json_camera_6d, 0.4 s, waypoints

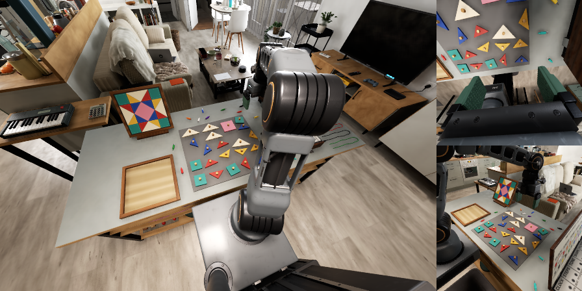R 167 -189 636, 0 59 81, 94 -27 20, 94. Base. Camera 736, 0 -59 -81
{"arm": {"position": [0.167, -0.189, 0.636], "rotation": [-0.337, -0.762, 0.553, 0.941, -0.273, 0.198], "gripper": 0.094}, "base": [0.000, 0.000, 0.000]}

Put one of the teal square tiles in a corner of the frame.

{"arm": {"position": [0.163, -0.199, 0.704], "rotation": [-0.318, -0.784, 0.532, 0.948, -0.258, 0.186], "gripper": 0.054}, "base": [0.000, 0.000, 0.000]}
